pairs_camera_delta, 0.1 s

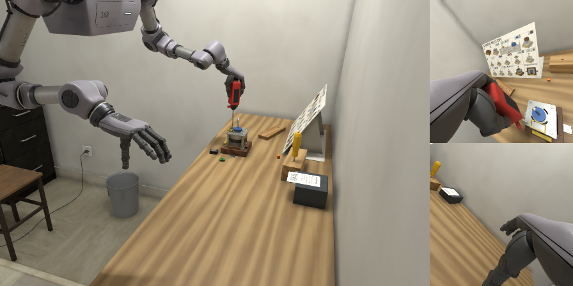R -174 44 794, 28 93 22, 94 -21 -28, 96, tips 15 -12 123, 26 105 124, 5 106 125, -16 106 122, -40 102 103. L 92 -226 1465, -2 92 38, -89 15 -43, 35, tips 11 -20 123, 22 -69 125, 5 -70 125, -12 -43 56, -28 -40 51. Base. Camera 658, 3 -91 -41

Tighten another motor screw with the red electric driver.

R: position x=+0 y=+0 z=+0 | L: position x=+0 y=+4 z=+2 grip=-15 thumb thumb_x=+12 thumb_y=-60 thumb_z=-35 index index_x=-3 index_y=+31 index_z=-14 middle middle_x=+0 middle_y=+30 middle_z=-15 ring ring_x=+0 ring_y=+0 ring_z=+0 little little_x=+0 little_y=+0 little_z=+0 | base forward=+0 left=+0 turn_left=+0.0
